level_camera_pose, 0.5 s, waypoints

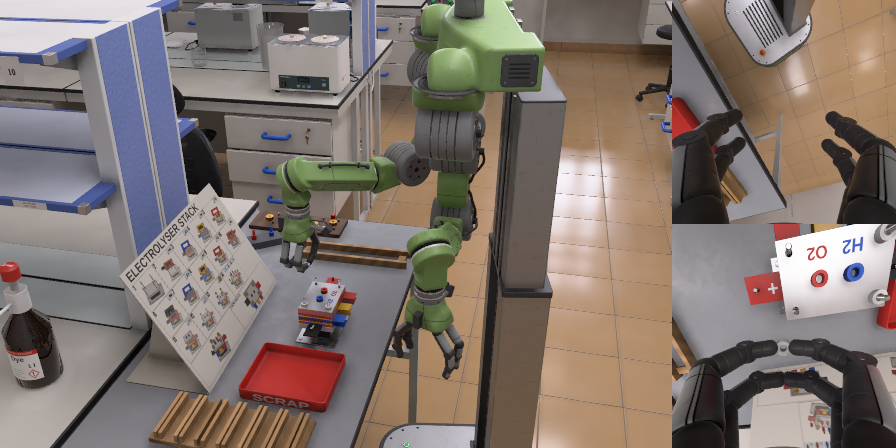R -122 947 1535, -1 100 3, -40 2 -91, 10, tips 18 -13 130, 18 13 130, -18 6 127, -18 -7 128. L 154 946 1161, 0 100 0, 79 0 -62, 93, tips 18 54 147, 18 -54 147, -18 -55 146, -18 55 147. Base. Camera 1076, -2 48 88, 100 4 0
R469737634499600503460502409010t500500500i500500500m500500500r500500500 L539736540500600500579500438093t500500500i500500500m500500500r500500500 B500500500

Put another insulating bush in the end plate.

R472738628500600500468500405000t500506497i500491495m500496497r500504497 L538736540500600500579500438093i500499500m500499500r500501500
